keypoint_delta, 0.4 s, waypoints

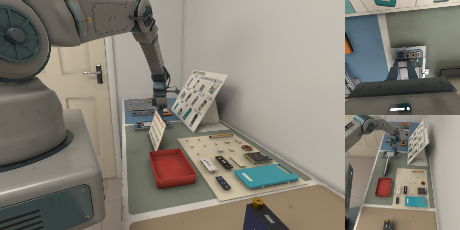R -59 292 890, 0 100 0, 26 0 -97, 23. Base. Camera 323, 0 29 96, 100 -1 0

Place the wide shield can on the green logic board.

R500500500499499505501499496 B500500500
